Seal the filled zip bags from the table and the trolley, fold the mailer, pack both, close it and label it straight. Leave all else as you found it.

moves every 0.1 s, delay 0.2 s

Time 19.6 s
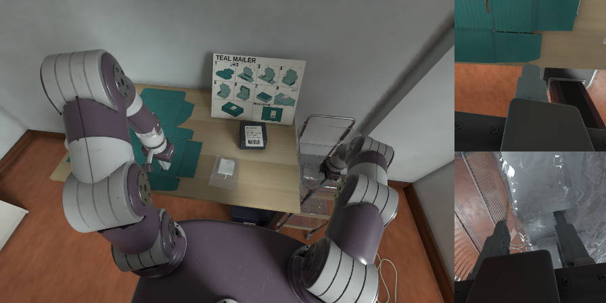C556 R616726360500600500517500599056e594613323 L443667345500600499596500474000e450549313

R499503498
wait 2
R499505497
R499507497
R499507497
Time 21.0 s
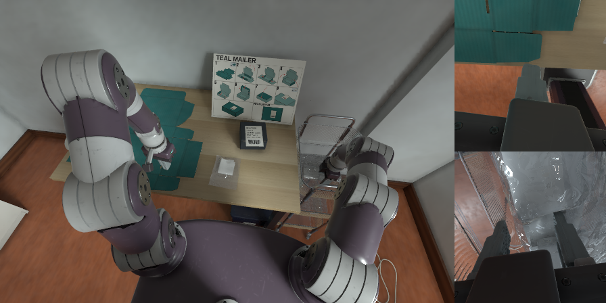C556 R616726361500600502517498599056e594613323 L443667346500600499596500474000e451549313

R498507495497500501493
hold
R498507495497500500493
hold
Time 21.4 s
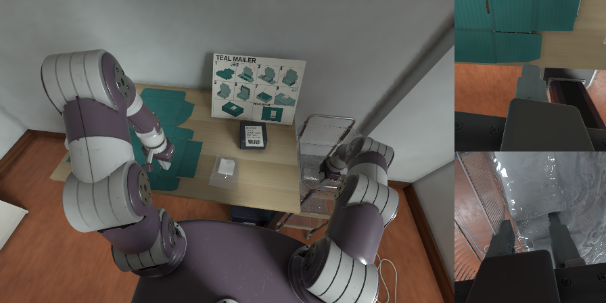C556 R616726361500600502517498599044e594613323 L443667345500600499596500474000e451549313

R498507495497499501493
R498507495
R498507495498500501493
hold
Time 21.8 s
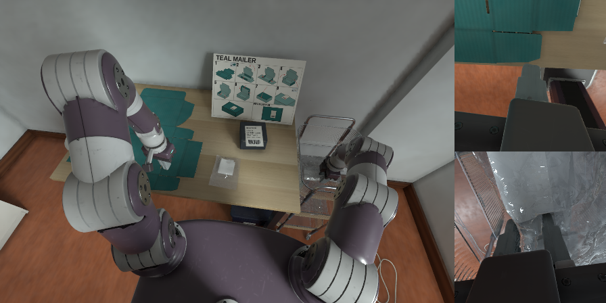C556 R616726361500600502516498599031e594614323 L443667345500600499596500474000e451549313

R498507495498500501493
hold
R498507495498500501493
hold
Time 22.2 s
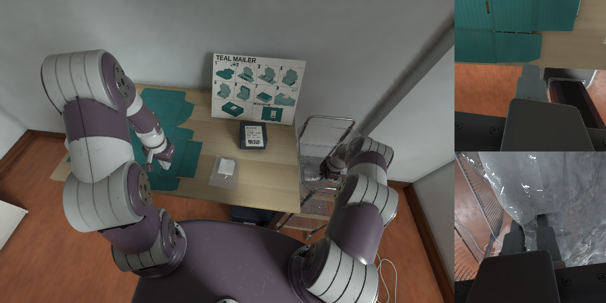C556 R616726361500600502516498599018e594614323 L443667345500600499596500474000e451549313

R498507495498500501495
hold
R498508495498500500496
hold
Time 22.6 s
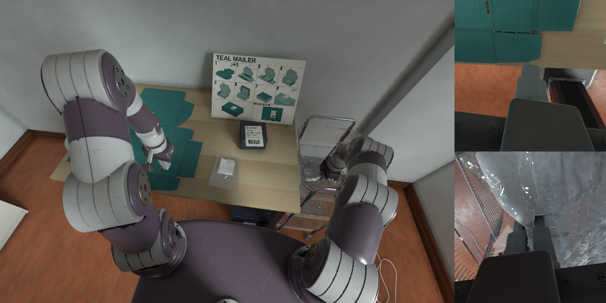C556 R616726361500600501517499599012e594614323 L443667345500600499596500474000e451549313

hold
hold
R498508495499500501497
R498508495499500501497
